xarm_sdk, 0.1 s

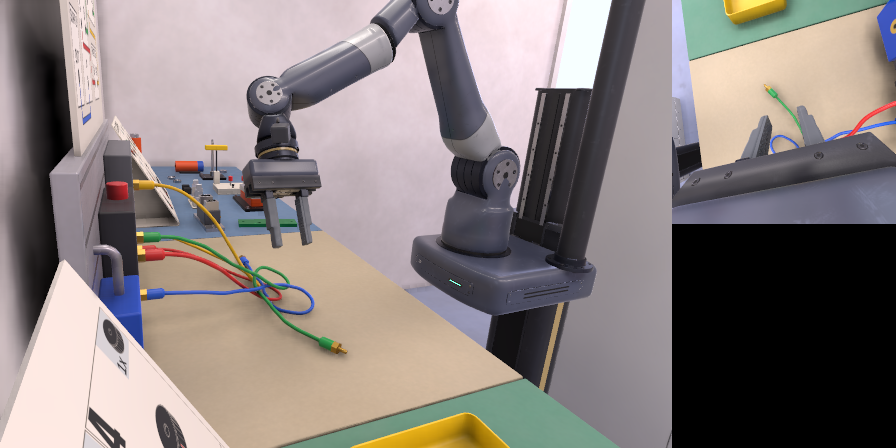R 536 110 1003, -3 50 -87, 100 6 0, 38. Base. Camera 755 705 1209, -42 -86 -27, -90 42 7
arm.set_servo_cartesian([536.0, 109.9, 1003.4, 179.9, -30.0, 93.7])
arm.set_gripper_position(292)
base.move(0.0, 0.0, 0.0)

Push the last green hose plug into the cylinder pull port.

arm.set_servo_cartesian([518.6, 137.9, 976.8, 180.0, -29.9, 107.2])
base.move(0.1, -0.1, 0.0)
